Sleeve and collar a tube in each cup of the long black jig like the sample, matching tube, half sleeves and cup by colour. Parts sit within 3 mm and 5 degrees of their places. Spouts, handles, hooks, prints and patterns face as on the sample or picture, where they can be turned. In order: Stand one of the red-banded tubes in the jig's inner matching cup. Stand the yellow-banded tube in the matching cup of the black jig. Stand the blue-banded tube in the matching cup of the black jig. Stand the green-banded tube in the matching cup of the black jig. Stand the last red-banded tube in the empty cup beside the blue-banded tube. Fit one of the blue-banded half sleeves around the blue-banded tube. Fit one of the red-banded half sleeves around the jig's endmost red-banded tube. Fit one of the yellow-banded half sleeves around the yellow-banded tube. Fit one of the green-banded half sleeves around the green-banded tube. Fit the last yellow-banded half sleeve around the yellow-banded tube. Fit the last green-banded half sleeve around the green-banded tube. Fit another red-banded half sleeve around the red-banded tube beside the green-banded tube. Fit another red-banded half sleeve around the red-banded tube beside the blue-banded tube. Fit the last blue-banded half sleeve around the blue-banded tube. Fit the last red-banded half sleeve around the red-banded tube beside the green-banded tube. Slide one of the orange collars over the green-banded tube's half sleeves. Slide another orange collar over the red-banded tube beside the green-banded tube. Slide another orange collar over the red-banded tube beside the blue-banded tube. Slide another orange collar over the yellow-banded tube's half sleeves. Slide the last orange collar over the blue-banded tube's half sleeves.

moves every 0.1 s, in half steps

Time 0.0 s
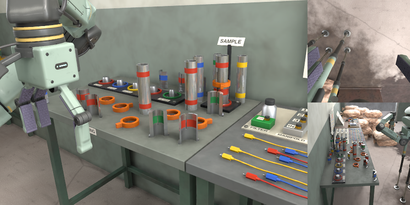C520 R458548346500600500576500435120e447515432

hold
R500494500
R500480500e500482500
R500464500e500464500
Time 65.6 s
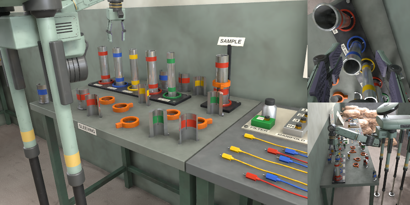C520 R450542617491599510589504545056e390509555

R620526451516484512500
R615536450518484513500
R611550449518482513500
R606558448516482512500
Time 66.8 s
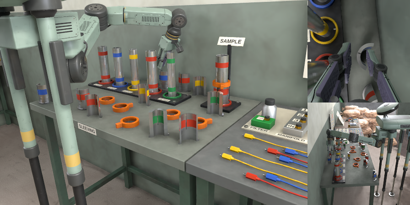C520 R503573593465588533572502570027e435512562

hold
hold
hold
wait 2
R499502502
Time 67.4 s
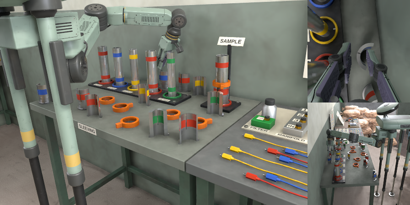C520 R503573593466588533572502570027e434512562

hold
hold
hold
R501514498
R501530498500502500500
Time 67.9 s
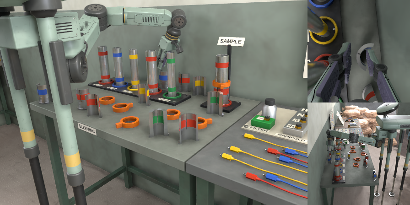C520 R503574593466588533572502570027e434513562

R500540500
R500540500
R500532500
R500520500
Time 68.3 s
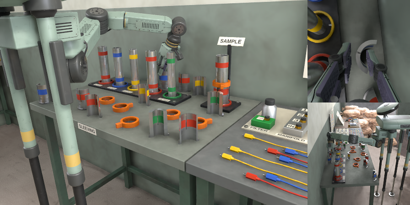C520 R503582593466588533572502569027e434516563

R500510500
hold
hold
R500498500500500500473
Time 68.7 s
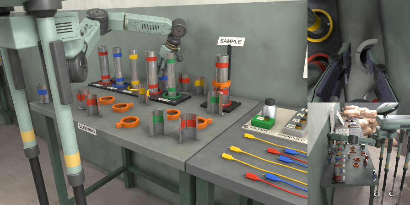C520 R503583593466588533572502569027e434517564

hold
hold
hold
hold
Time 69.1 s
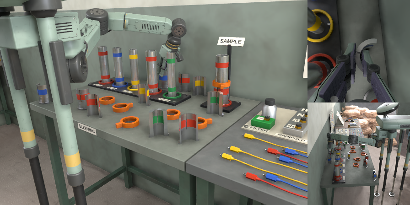C520 R503583593466588533572502569010e434517564

hold
hold
hold
hold
hold
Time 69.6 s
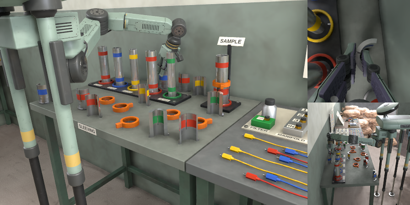C520 R503583593466588533572502569009e434517564

Re496512505
Re492532511
Re494548515
Re494552515
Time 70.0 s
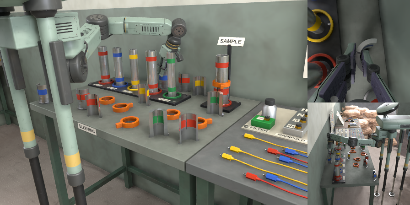C520 R503583593466588533572502569009e434523565

hold
Re496518505
hold
hold
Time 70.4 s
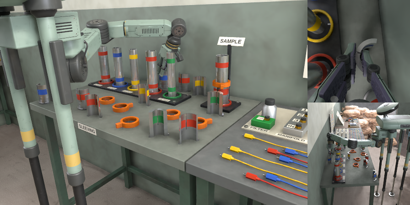C520 R503583593466588533572502569009e433528567

R498486503e495476494
R493470507500504500500e488456489
R476448520500512500500e469448488
R459434532502522501500e447458491
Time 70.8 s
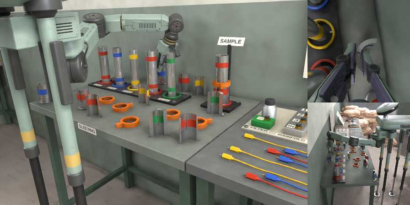C520 R499576596468588535576502564009e430521565

R440428548504532501500e421460490
R425432557504540501500
R413436558503548502500e384482483
R412442557505550504500e382496479
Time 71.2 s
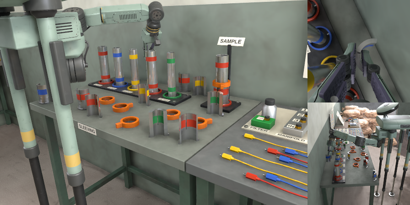C520 R483562607480587545593501538009e410515563

R410448553505550504500
R407450551506552505500
R406454545506552505500
R404456544505554504500
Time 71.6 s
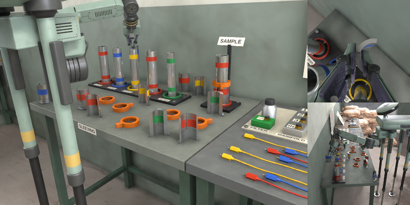C520 R464553618497585553600503501009e385515555

R398456539505554504500
R397460530505552504500
R409466510503546502500
R424474489503536500500
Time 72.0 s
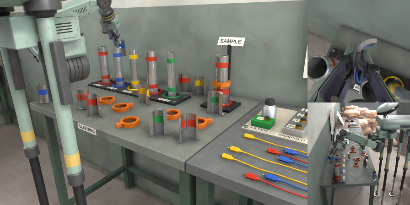C520 R444545623515584553594504466009e365521544

R433484466501520498500
R441498448499504494500e443512442
R455514443497482493500e454500444
R464532447496462492500
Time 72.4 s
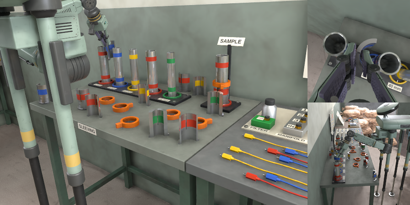C520 R432546612517583553595500469009e352524532

R475546460496450492500
R481556472494450491500
R494566488492470494500
R505570504488496496500
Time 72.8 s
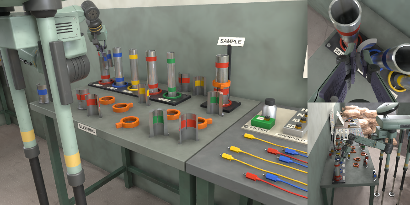C520 R430559608506585552600495496009e350524529

R516566516486520495500
R521556522486538495500
R522548521489544495500
R519538518492538494500
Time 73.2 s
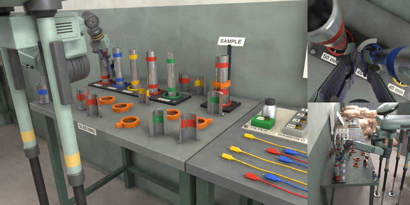C520 R434571612521589540595490472009e351535533

R511528513495528496500
R507522507498518496500
R503512502
hold
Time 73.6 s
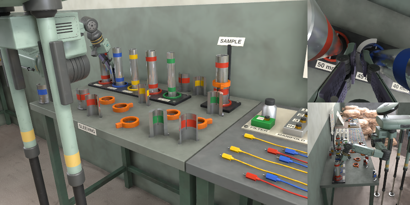C520 R435576614527589536591488462009e351540535

R500496500500500500500
hold
R501498498498502499500
R501498498496504492500
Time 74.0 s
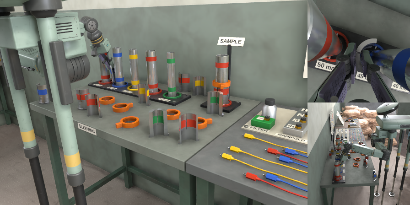C520 R435576614528590535591487461009e351540535

R501498498492506487500
R502498497491504489500
R505500494493502493500
R506502495498500496500
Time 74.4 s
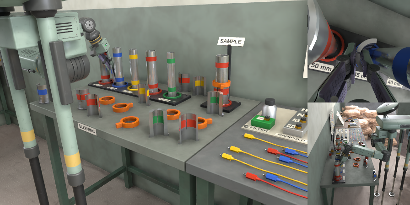C520 R436576613535589529589478459009e351544535

R504506495
R502510497
R501512498
R499512502
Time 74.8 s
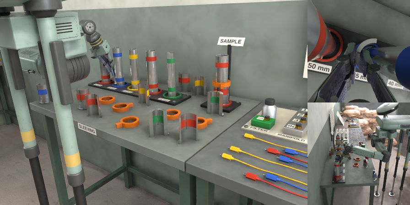C520 R437579613535589529589478459009e351545535

R496510502
R497506500
hold
R497500500500500500500
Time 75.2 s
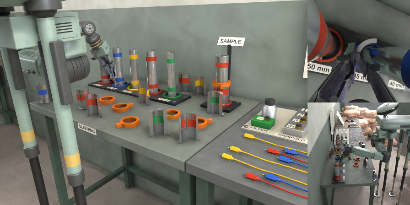C520 R436580613536589529589477459009e351546534

hold
hold
R500498500500500500500
hold
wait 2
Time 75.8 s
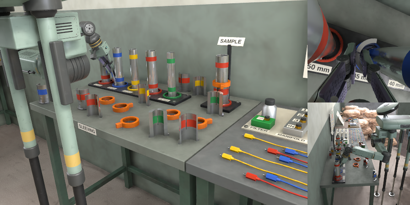C520 R436580613536589528588477459009e351547534

R500500500500500500510
R500500500500500500504
hold
hold
hold
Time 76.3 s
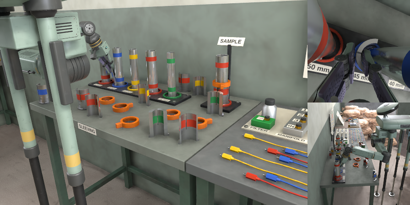C520 R436580613536589528588477459013e351547535

R497496498
R495488494502500501500
R493482493
R493480493
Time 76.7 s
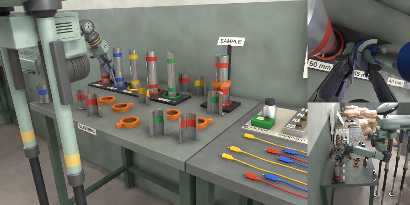C520 R435577612536589529589478459013e350545534

R493478493
R493476490
R489466477496496502500
R490454463492490501500
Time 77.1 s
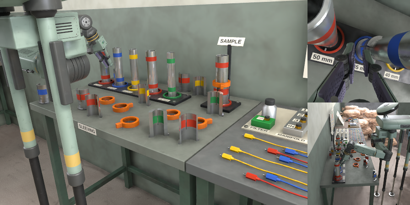C520 R433571608535589528589477461013e349542532

R501440447487482501500
R515430435483476503500
R541426436479468505500
R567424442476462502510
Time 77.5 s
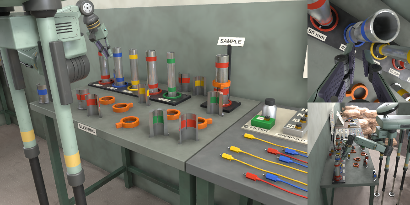C520 R438556596528593523595476483013e350530531

R590426454476458502500
R603434470478460504500
R613446483479460505500e605436570
R621460493482460504500e617472584
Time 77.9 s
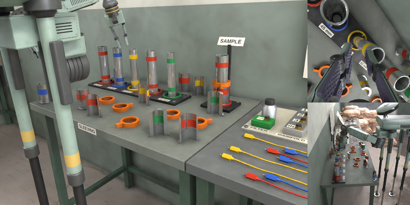C520 R460543590519597515596478515023e367512542

R624482499485460504500e623484579
R626500500486460505500e624478560
R624520496488462506500e625498556
R623534493489462505500e624510550
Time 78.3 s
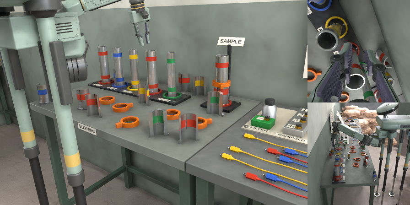C520 R486544589511599510589486543023e394509556

R619552485489462505500
R614558476492462504500
R606564466492464504500
R601572459492466504500
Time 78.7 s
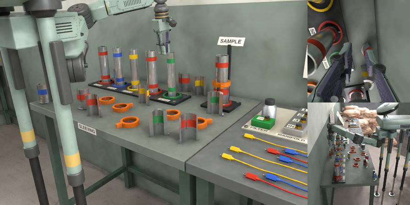C520 R510557583505600504574494567023e417511562

R591574460492468504500
R580572461494472505500
R558560471495480504500
R536544481497488500500
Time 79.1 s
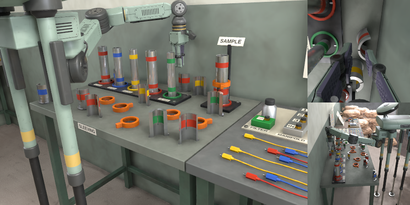C520 R525570576500600500561500579023e435516563

R515524493500494500500
R504510498500498500500
hold
hold
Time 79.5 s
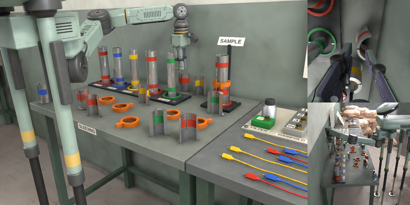C520 R526572575500600500560500580023e437518563

R500516500
R501532498
R500542500
R500540500
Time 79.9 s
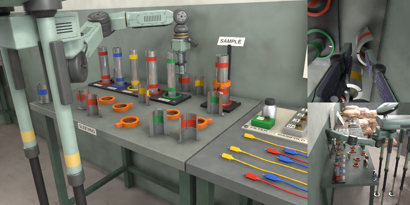C520 R526579575500600500560500580023e437520564

R500530500
R500518500
R500508500
R500504500
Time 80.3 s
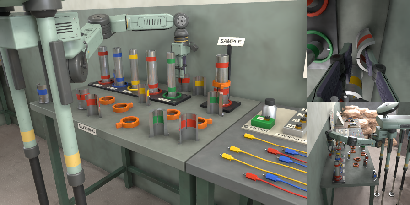C520 R526582575500600500560500580023e436522565

hold
R500500500500500500477
hold
hold
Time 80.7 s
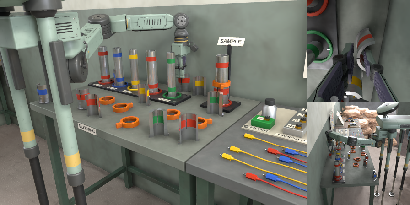C520 R526583575500600500560500580014e436522565

hold
hold
hold
hold
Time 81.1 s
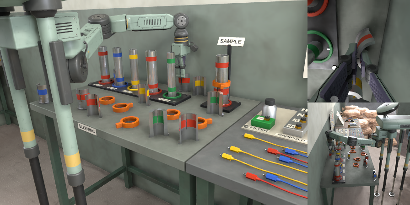C520 R526583575500600500560500580005e436522565

hold
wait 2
R496486502500498500500
R489472505501492498500
R472456512502478497500
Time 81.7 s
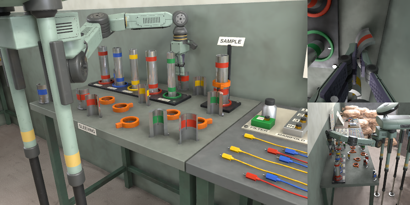C520 R525579576501600501557499582005e435521565

R453448520504462495500
R433452531504446495500
R420458539502432494500e420490499
R412464543502424494500e415500498
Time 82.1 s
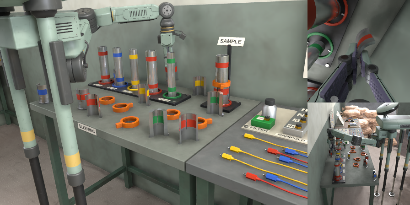C520 R510570582504600504517496598005e421516564

R413470546500422493500
R416476548499420494500e425500491
R416482548499418494500e431510492
R419488550497420493500
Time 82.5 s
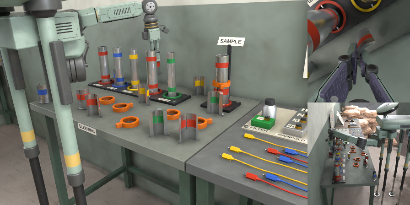C520 R493565593506600506460496592005e405516562

R419488555495418494500
R421490559495418494500
R425494559495418496500
R426496565494416495500
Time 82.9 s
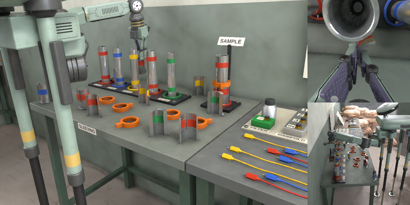C520 R476564605507600506415503553005e394515559

R430496566494418495500
R429498567492418497500
R432498567492420497500
R435500566491422499500
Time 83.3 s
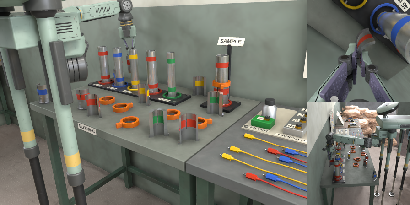C520 R462564619507600503400507496005e391514557

R435500566491424499500
R436502562490424500500
R434502561490420500500
R431504558489418502500
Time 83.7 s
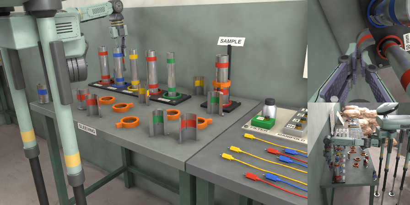C520 R448564633507600498419504442005e393515559

R429504555488416503500
R430504543488416503500
R425506535488414503500
R425508525488414503500
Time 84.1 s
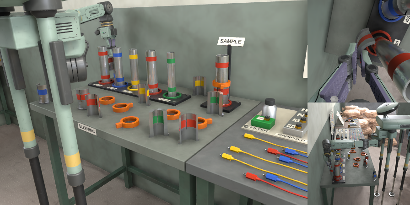C520 R432566642508599493468496405005e398518561

R428510515488414503500
R434510502486414505500
R441512492486416505500
R450514484488418503500
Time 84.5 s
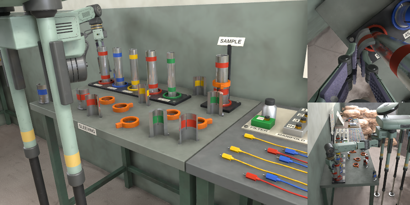C520 R419569642510599489529486405005e395520561

R462516477488422503500
R472516475487430501500
R482518474487440501500
R490522480490458500500e473494483
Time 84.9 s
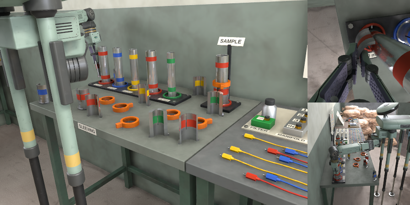C520 R413573637515598487570480431005e385520557

R497520488494476501500
R499512494497488500500
R500502497
hold
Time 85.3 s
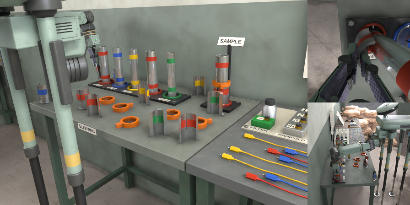C520 R413575636516598486575479437005e383519556

hold
hold
R506500495502498501500
R511500491
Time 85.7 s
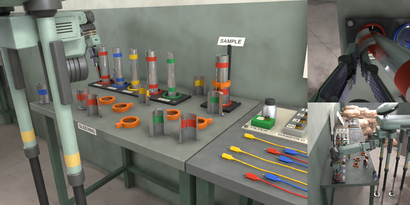C520 R414576635516598487575480437005e383519555

R510500490501498498500
R507500493498500496500
R505504494
R505506496
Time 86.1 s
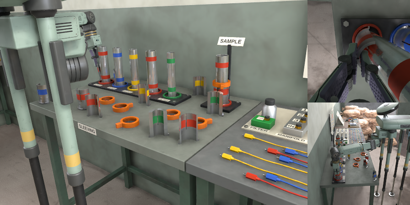C520 R416576633517598486575478438005e381518555

R502510497498500499500
R500514500
R499516502
R499512502
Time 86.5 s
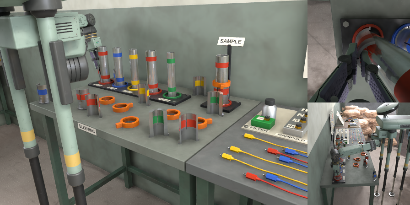C520 R416580634518597486575477438005e381520555

R499506502
hold
hold
Re494510498
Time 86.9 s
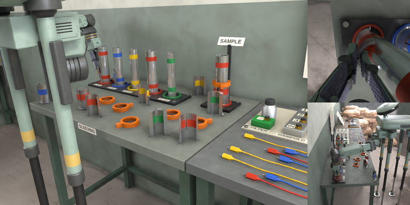C520 R416580634518597485575477438005e381520555

Re489526502
Re485542504
Re485546504
Re488548503
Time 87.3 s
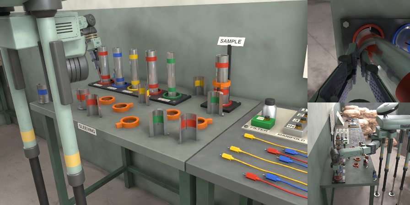C520 R416580634517597486575477438005e379527556

Re492550504
Re496550505
Re498542506
hold
